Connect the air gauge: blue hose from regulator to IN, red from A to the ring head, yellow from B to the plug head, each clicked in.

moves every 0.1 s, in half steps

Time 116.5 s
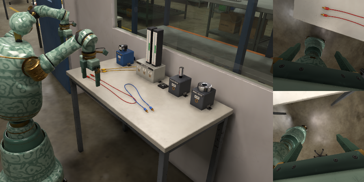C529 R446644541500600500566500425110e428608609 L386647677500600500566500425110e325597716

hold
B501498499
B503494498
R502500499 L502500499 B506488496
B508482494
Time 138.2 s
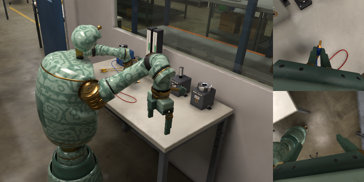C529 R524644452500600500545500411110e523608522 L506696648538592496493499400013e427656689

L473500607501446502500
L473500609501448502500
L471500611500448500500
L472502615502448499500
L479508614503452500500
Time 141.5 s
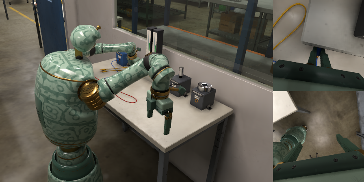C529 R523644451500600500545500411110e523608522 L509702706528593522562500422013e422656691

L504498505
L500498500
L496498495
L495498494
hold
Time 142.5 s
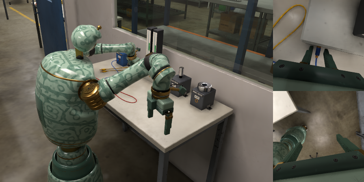C529 R524644452500600500545500411110e523608522 L509702706530592524563500422034e421656691

L489478496
L477460490500496500500
L445450486498480501500
L412452483498462501500
L393470489498452501500
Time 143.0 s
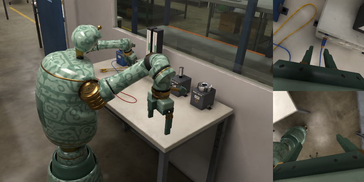C529 R524644452500600500545500411110e523608522 L498692703526592528574500432034e412650694

L387488494497446503500
L388498495495444504500
L393502494495444504500
L395504494497444503500
L397504496497444503500
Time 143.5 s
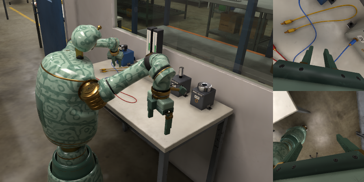C529 R524644452500600500545500411110e523608522 L468691702509593535598499478034e392647694

L397504496497444503500
L397502493496444501500
L396502492496444501500
L397502493497446503500
L413504493498454501500
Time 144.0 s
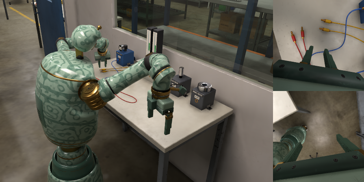C529 R524644452500600500545500411110e523608522 L442692700493594532597499525034e373645689

L431504494498464501500
L437504495497468500500
Re500500500 L432512496497466500500e449482472
L420528493497462500500e441464462
L423538493498464501500e447460463
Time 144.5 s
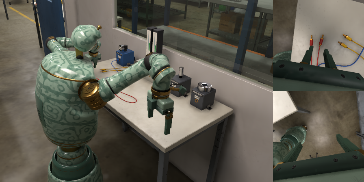C529 R524644452500600500545500411110e523608522 L420696698482595525580499560034e357641681

L455540495500476500500
L486534498500490500500
L497518500
hold
hold
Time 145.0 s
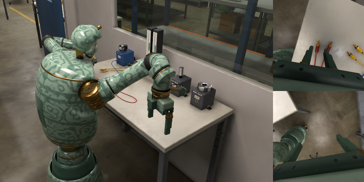C529 R524644452500600500545500411110e523608522 L414703698479595523573499569034e354638679

hold
L500520500
L499540498497498500500
L499542498
L499536498500500500500
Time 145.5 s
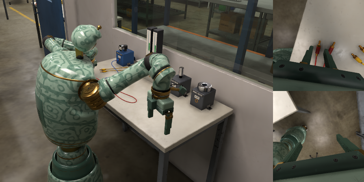C529 R524644452500600500545500411110e523608522 L414710698479595522572500569034e356639680

L500526497
L500516497
hold
hold
hold
L498502501500500500466
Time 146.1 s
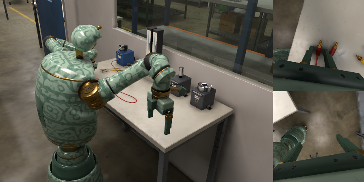C529 R524644452500600500545500411110e523608522 L414713698479595522572500569034e357640681

hold
hold
hold
hold
hold
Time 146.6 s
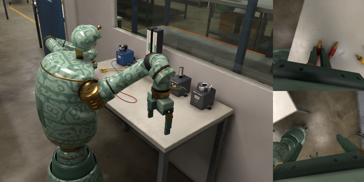C529 R524644452500600500545500411110e523608522 L414713698479595522572500569013e357640681

L500478500500502500500
L504452499500506500500
L526430494500520500500
L554422490498534501500
L583442485498546501500
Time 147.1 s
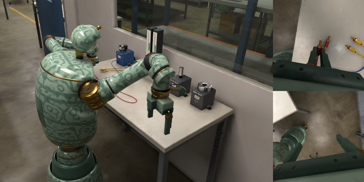C529 R523644452500600500545500411110e523608522 L420700696483595525582500558012e358639681

L605470480500552500500
L610490478500554500500
L608498477500554500500
L605500477502554499500e587530528
L604500476500554497500
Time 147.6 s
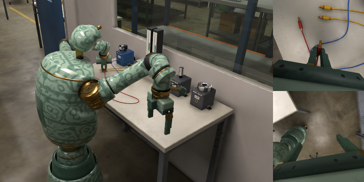C529 R524644452500600500545500411110e523608522 L449696691496595530599501510012e381649692

L602498477499554498500
L601500475499554498500
L601500475500554497500
L604500476500554497500
L608500475500554497500
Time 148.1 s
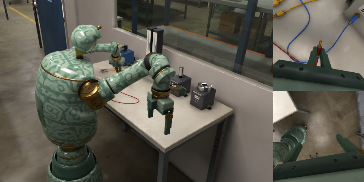C529 R524644452500600500545500411110e523608522 L478696684511596527592501460012e404656694

L611504475502552499500
L610508483502550499500
L606512491500546497500
L584518502500536497500
L558520512500524497500
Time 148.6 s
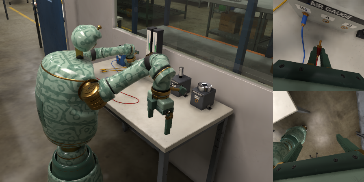C529 R524644452500600500545500411110e523608522 L506699681521596520566501425012e426664688

L538518518500512497500e523524484
L525514518
L513510513
L504502505502500499500
hold
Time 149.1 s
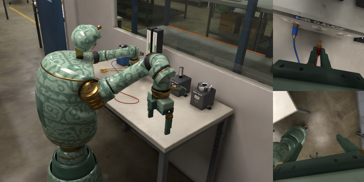C529 R524644452500600500545500411110e523608522 L512703684523595519561500421012e430668685

hold
hold
hold
L499498511
L499498521
L504500520
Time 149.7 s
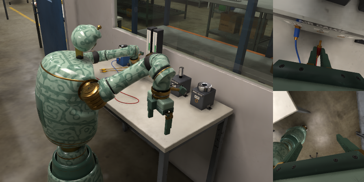C529 R524644452500600500545500411110e523608522 L512702686523595519561500421012e430668685

L507500518
L516498520
L525498521
L524498517
L520498515
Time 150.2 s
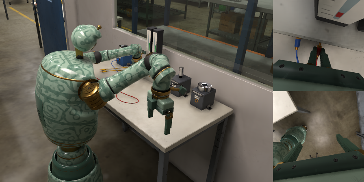C529 R524644452500600500545500411110e523608522 L517702692523596518561500421012e434667684

L518498516
L518500516
L519500518
L517500515
L512500511
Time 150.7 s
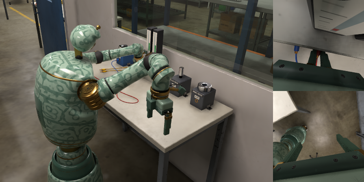C529 R523644451500600500545500411110e523608522 L519702693522596517561500421012e437667682

L505500506503498495500
L498500501
L495500497
L493498495
hold
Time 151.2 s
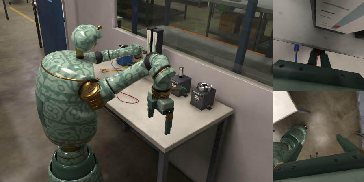C529 R524644452500600500545500411110e523608522 L519703693524595519562500421012e435667683

hold
L499498498498500501521
L500498500
hold
L499496498
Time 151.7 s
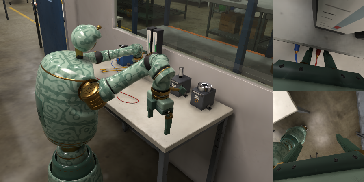C529 R524644452500600500545500411110e523608522 L519702693524595519562500421033e435667683

L493480495
L482460494500498500500
L452450498502486499500
L420450503502470499500
L396466512500460500500
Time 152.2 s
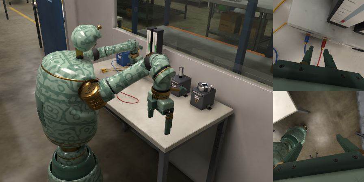C529 R524644452500600500545500411110e523608522 L509692693523595522570500429033e427662688

L383488517500454500500
L380500520500448500500
L383502520500446500500
L385502520501448502500
L387504519501448502500
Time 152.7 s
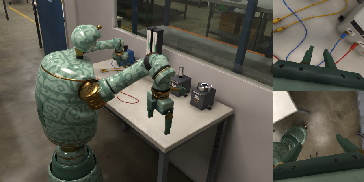C529 R524644452500600500545500411110e523608522 L477691698511594532595499469033e402655694

L387504519501446502500
L387502519501446502500
L386502518501446502500
L383504517500446503500
L380506520500448503500
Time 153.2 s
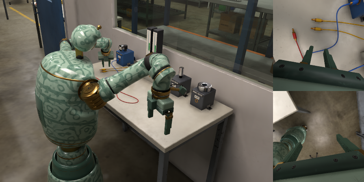C529 R524644452500600500545500411110e523608522 L446692703494594535598499519033e378647691

L380510520503450503500
L392524515503454503500
L414540511501462502500
L448542506500478500500
L480536504500490500500
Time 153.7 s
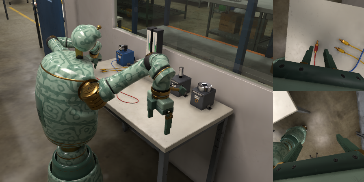C529 R524644452500600500545500411110e523608522 L421700707481593531585499553033e360640683

L496520501
hold
hold
hold
L499520498500500503500
L499540498
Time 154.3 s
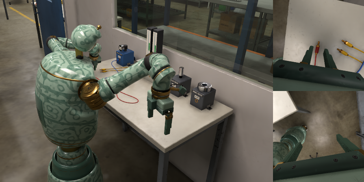C529 R524644452500600500545500411110e523608522 L421704707479593531584500555033e361641683

L499544498500502500500
L499536498
L497526497
L499516498
hold
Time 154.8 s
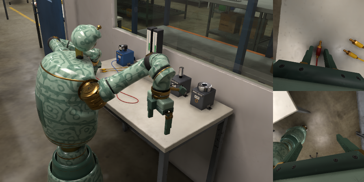C529 R524644452500600500545500411110e523608522 L420713707480593531584500554033e362642684

hold
hold
L499502498500500500467
hold
hold
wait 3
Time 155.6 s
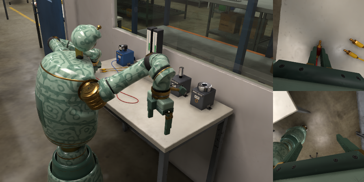C529 R524644452500600500545500411110e523608522 L420713707480593531584500554013e362642684

L500480500
L503456497500502500500
L518432488500510500500
L540422476501518502500
L567440459500522503500
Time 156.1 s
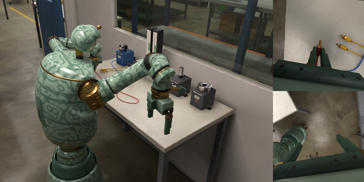C529 R523644452500600500545500411110e523608522 L425700704482593533588500548013e363641685

L582466449498524501500
L563488460500518500500
L532496479500510500500e531512513
L515498490500506500500e516502507
L512498490500506500500e513500507
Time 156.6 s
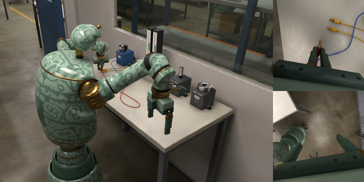C529 R524644452500600500545500411110e523608522 L439695695486593535594501535013e375646690

L514500489
L515498490500504500500
L514498489500504500500
Re499500498 L512498490500504500500e517472505
L515500490500504500500
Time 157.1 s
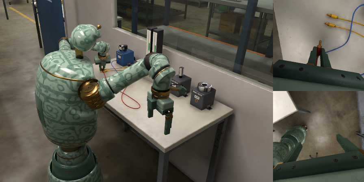C529 R524644452500600500545500411110e523608522 L442695693488593535595501530013e379645691

L515498490500504500500
L512500490500504500500
L512500490500504500500
L514498489500504500500
L525498483500510500500
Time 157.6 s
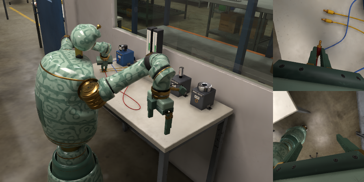C529 R524644452500600500545500411110e523608522 L447695690489593536596501527013e384642692

L560500462500520500500e566478511
L590500443499530498500e602466508
L601498437499534498500e611474501
L601498434499536498500
L601498434499536498500
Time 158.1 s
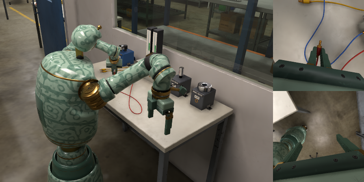C529 R524644452500600500545500411110e523608522 L470695676499593538600501500012e410636693

L601500434499536498500
L603500433499538498500
L603500433499538498500
L601498434499536496500
L601498434499534496500
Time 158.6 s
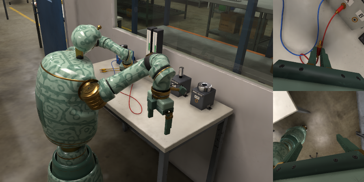C529 R524644452500600500545500411110e523608522 L498695657512593536594501466012e437636685

L601498431499534498500e580526453
L603498433499534498500
L601500434499532498500
L598498434499528496500
L589498438499524496500
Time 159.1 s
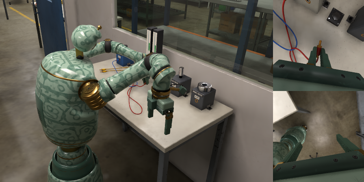C529 R524644452500600500545500411110e523608522 L526695639522593530580501440013e459641669

L577498448500520497500
L555500463500514497500
L534498478499508498500
L514498492499504498500
hold
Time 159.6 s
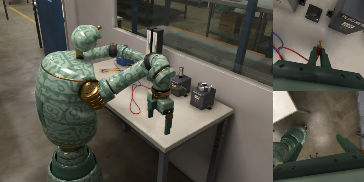C529 R524644452500600500545500411110e523608522 L539695630525593528572501431013e467644658

hold
hold
B500499500
B503494497
B507485492
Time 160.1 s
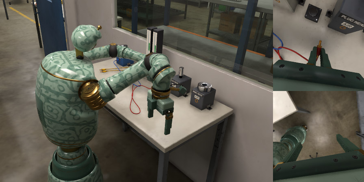C529 R524644452500600500545500411110e524608521 L539695630526593527572500431013e468644657

B511475488
B514466484
B517460480
B519456478
B519454477
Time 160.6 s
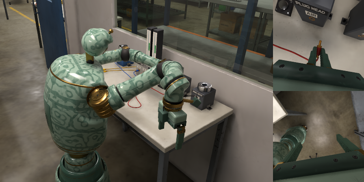C529 R533644430500600500538500408110e538608499 L561695606528593526567500426013e491644639

B519455478
B517459480
B514465483
B511474487
B507484492
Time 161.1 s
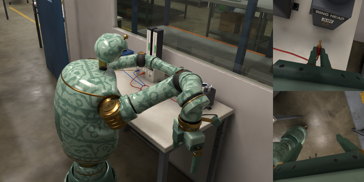C529 R541644407500600500532500405110e550608475 L580695582529593524562501422013e514644618

hold
hold
hold
hold
hold
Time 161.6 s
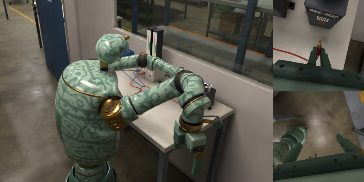C529 R542644404500600500531500405110e551608474 L583695579530593523561500421013e515644617

hold
hold
hold
L511510507
L523520515
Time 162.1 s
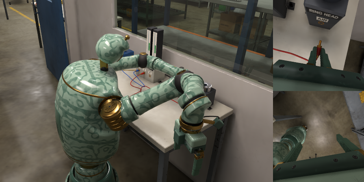C529 R541644404500600500531500405110e551608474 L584696579529593523561501421013e515645617

L526522520499502498500
L526520520
L521520516
L518516513
L511508507
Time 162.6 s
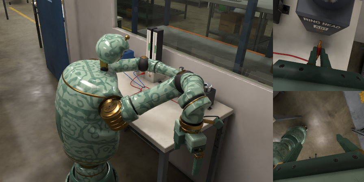C529 R541644404500600500531500405110e551608474 L590702584530593523561500421013e516650615

hold
hold
hold
hold
L500498510
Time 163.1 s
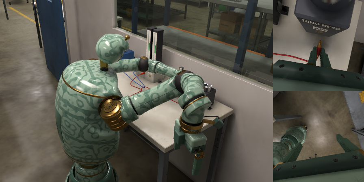C529 R542644404500600500531500405110e551608474 L591702585530593523561500420013e516650615

L501496517500498500500
L504496517
L507498515
L514498517
L521498519
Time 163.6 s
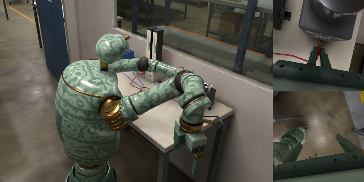C529 R541644404500600500531500405110e551608474 L594702590530593523561500421013e516650616

L522498518
L518498513
L518498516
L519500518
L522500518
